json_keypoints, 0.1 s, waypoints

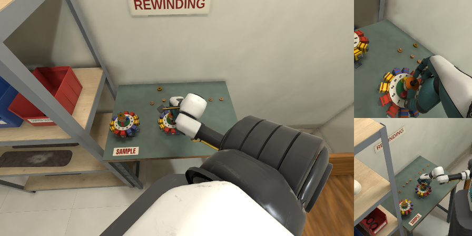R 359 -343 927, 13 14 -98, 85 -52 3, 16, tips 16 25 106, 18 67 108, 6 45 64, -10 42 57, -22 41 53. Base. Head -45 55. Camera 41 -55 1528, 40 -40 -82, -71 -71 0
{"arm": {"points": [344.2, -359.6, 1044.9, 343.9, -333.0, 926.5, 374.9, -352.0, 927.7], "thumb": [16.3, 24.6, 106.4], "index": [17.6, 67.2, 108.2], "middle": [6.2, 44.7, 64.0], "ring": [-9.6, 41.8, 57.2], "little": [-21.8, 41.0, 52.5]}, "base": [0.0, 0.0, 0.000], "head": [-0.784, 0.965]}

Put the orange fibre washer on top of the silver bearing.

{"arm": {"points": [344.2, -359.7, 1042.9, 344.4, -333.4, 924.5, 374.3, -351.8, 925.7], "thumb": [15.3, 24.6, 106.4], "index": [17.6, 66.2, 108.2], "middle": [6.2, 44.7, 63.9], "ring": [-9.7, 41.9, 57.0], "little": [-21.3, 41.2, 53.2]}, "base": [0.1, 0.1, 0.000], "head": [-0.778, 0.965]}
